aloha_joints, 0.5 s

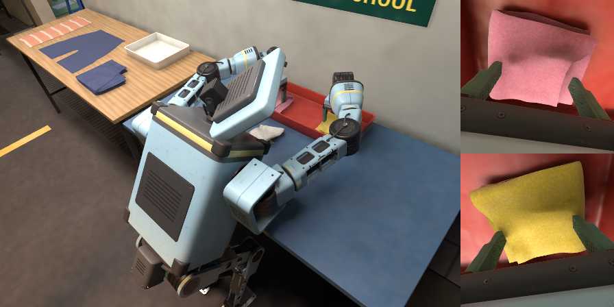R joints 134 18 -95 56 97 -92 31, 674 -167 47, 1 -1 -100, 11 -99 1, 100. L joints 134 19 -95 55 -82 93 -150, 673 173 50, -1 1 -100, -10 -99 0, 100. Torso joints 260. Base. Camera -332 -651 945, 45 56 -70, 70 -71 -11
[2.342, 0.325, -1.653, 0.963, -1.437, 1.630, -2.610, 0.91, 2.341, 0.321, -1.661, 0.983, 1.694, -1.610, 0.545, 0.91, 0.260, 0.000, 0.000, 0.000]

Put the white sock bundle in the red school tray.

[2.486, 0.401, -1.619, 1.261, -1.352, 1.702, -2.325, 0.92, 2.495, 0.444, -1.634, 1.157, 1.782, -1.743, 0.629, 0.91, 0.260, 0.000, 0.000, 0.000]
